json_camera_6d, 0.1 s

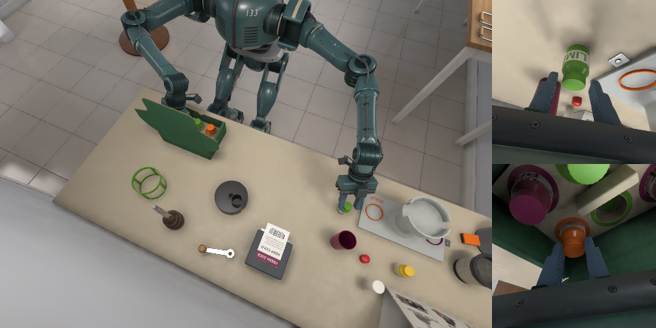R -281 -137 898, -27 59 76, 68 67 -28, 28. L 354 143 787, 1 82 58, 100 -3 4, 44. Base. Camera 1612, 1 -41 -91
{"right": {"position": [-0.281, -0.137, 0.898], "rotation": [0.679, -0.444, 0.584, 0.684, 0.671, -0.285], "gripper": 0.028}, "left": {"position": [0.354, 0.143, 0.787], "rotation": [-0.050, -0.578, 0.814, 0.999, -0.035, 0.037], "gripper": 0.044}, "base": [0.000, 0.000, 0.000]}

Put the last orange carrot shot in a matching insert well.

{"right": {"position": [-0.281, -0.137, 0.898], "rotation": [0.679, -0.444, 0.584, 0.684, 0.671, -0.285], "gripper": 0.038}, "left": {"position": [0.354, 0.143, 0.787], "rotation": [-0.051, -0.577, 0.815, 0.999, -0.037, 0.037], "gripper": 0.024}, "base": [0.000, 0.000, 0.000]}
